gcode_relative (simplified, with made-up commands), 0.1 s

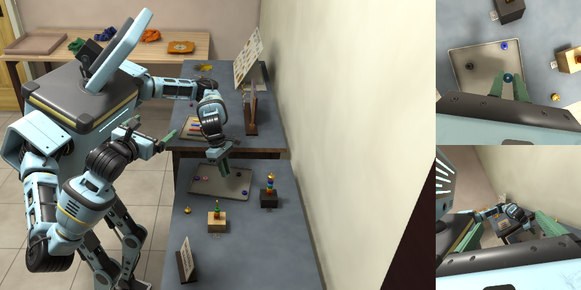R 412 -158 461, 5 100 -7, 99 -5 -14, 110. L 512 167 93, 32 -7 -94, -21 -98 0, 20. Base. Camera 900 -931 1014, -30 77 -56, 93 37 1

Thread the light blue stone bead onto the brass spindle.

T2 G91 G1 X5.9 Y-21.0 Z7.5 A0.1 B0.1 C-1.5 S0.0
